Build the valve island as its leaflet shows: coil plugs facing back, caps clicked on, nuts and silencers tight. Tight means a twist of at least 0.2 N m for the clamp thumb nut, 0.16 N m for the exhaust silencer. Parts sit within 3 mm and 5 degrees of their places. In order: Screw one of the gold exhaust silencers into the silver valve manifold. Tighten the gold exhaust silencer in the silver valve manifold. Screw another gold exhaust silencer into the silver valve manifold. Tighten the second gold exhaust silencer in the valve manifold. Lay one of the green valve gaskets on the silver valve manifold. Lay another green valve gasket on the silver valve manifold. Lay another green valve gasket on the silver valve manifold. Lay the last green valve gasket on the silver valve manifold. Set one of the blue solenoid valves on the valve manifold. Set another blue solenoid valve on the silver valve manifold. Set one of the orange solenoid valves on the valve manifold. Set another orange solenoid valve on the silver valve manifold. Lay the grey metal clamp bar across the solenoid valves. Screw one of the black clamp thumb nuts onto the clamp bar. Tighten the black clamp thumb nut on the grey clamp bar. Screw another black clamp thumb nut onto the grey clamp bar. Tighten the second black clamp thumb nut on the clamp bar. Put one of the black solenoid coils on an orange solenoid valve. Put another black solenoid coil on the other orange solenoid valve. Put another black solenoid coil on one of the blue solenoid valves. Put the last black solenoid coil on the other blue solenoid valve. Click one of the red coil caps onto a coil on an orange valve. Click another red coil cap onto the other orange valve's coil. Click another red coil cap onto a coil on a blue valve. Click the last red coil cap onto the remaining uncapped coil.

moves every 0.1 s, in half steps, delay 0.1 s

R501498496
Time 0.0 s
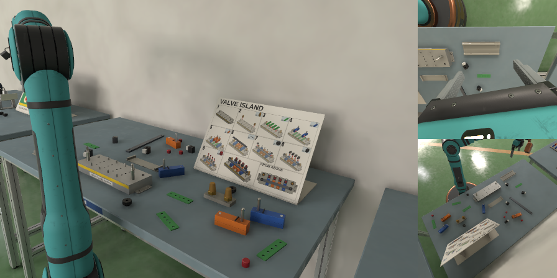C518 R330550536500600500409500541110

R505498495
R512502492500498500500
R532508483500494500500
R558516472500488500500
R591524458500482500500
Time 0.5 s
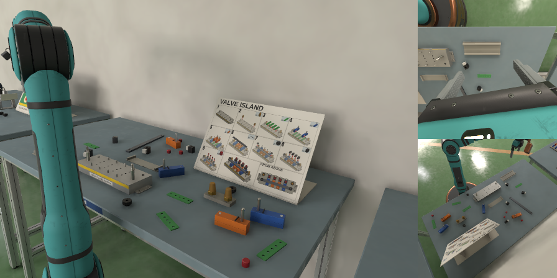C518 R333551534500600500408500539110

R620528445500478500500
R640532434502476500500
R649532430502476500500
R653532428500478500500
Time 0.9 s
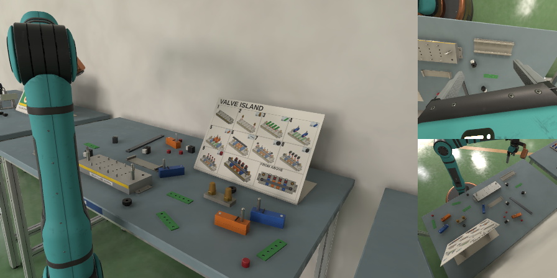C518 R351556526500600500404500528110

R653532428500480498500
R653534428500482498500
R653534428500484498500
R653534428500486498500
